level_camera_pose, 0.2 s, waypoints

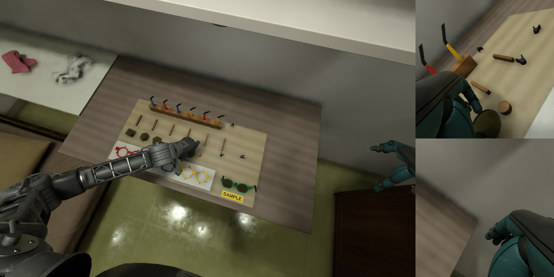R 477 480 99, 0 100 0, 30 0 96, 96, tips 15 -12 123, 21 106 124, 4 106 125, -13 107 122. L -83 780 231, 0 100 0, -68 0 -73, 24, tips 16 -20 106, 17 -74 108, 7 -45 64, -10 -42 58. Base. Head 17 69. Camera 821, 0 93 36, 100 0 0
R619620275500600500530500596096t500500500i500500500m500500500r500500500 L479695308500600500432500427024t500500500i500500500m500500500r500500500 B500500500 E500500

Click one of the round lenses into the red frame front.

L464693308500600500439500421009t500497499i501505499r500501501
